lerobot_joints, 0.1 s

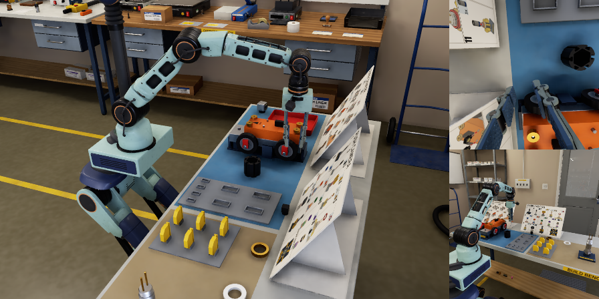R joints -1 39 11 63 -7 78 88, 626 73 138, -1 0 -100, -98 -22 1, 34. Torso joints 245. Base. Camera 883 -1155 848, -33 79 -51, 93 37 -3
{"j1.pos": -0.6, "j2.pos": 39.4, "j3.pos": 11.4, "j4.pos": 63.2, "j5.pos": -7.0, "j6.pos": 78.5, "j7.pos": 88.4, "grip.pos": 25, "t1.pos": 245.3, "forward.pos": 0.0, "left.pos": 0.0, "turn_left.pos": 0.0}

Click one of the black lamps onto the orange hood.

{"j1.pos": 5.4, "j2.pos": 40.5, "j3.pos": 14.1, "j4.pos": 64.2, "j5.pos": -9.2, "j6.pos": 76.9, "j7.pos": 67.1, "grip.pos": 25, "t1.pos": 245.3, "forward.pos": 0.1, "left.pos": 0.1, "turn_left.pos": 0.0}
